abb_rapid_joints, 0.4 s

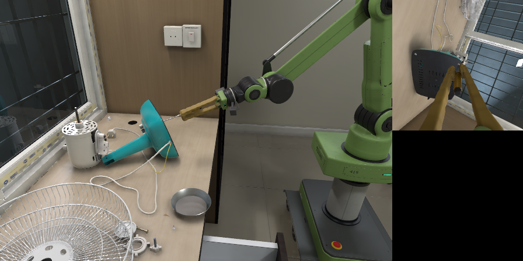R joints 69 19 128 -7 18 70, 350 -806 194, 30 -90 -31, 54 -11 84, 10. Torso joints 14. Camera 1252 -644 606, -88 -12 -46, -13 99 0
MoveAbsJ [68.6,18.6,128.5,-7.5,18.2,70.4], vmax, fine, tool0;
g_MoveTo 9.5;
Set_torso [14.4];

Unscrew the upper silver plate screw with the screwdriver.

MoveAbsJ [68.3,18.4,127.9,-8.5,18.3,115.8], vmax, fine, tool0;
g_MoveTo 0.1;
